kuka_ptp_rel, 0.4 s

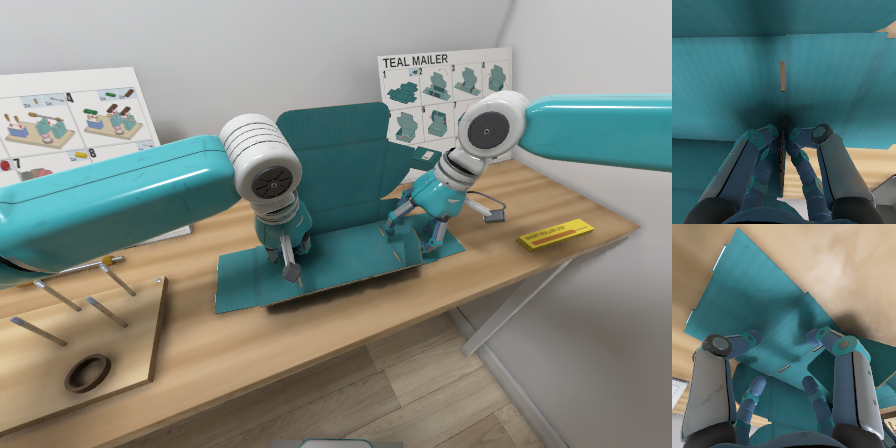R joints 47 33 -63 81 62 -64 -55, 483 -135 852, 11 26 -96, -30 93 21, 67, tips 0 -40 123, 40 0 124, 0 40 123, -40 0 123. L joints 35 16 -54 88 23 -87 32, 443 85 843, 29 1 -96, -85 47 -25, 1, tips 0 8 120, 6 0 123, 0 -6 122, -9 0 122. Torso joints 570. Base. Head 1 43. Camera 156 1 1170, 73 1 -68, 1 -100 0

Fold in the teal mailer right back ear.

R: PTP_REL {A1 1.50, A2 -2.57, A3 3.28, A4 -12.40, A5 7.95, A6 3.35, A7 -12.78}
R: GRIP(66.9)
L: PTP_REL {A1 -0.02, A2 -0.01, A3 -0.03, A4 0.09, A5 -0.05, A6 -0.07, A7 0.06}
L: GRIP(0.0)
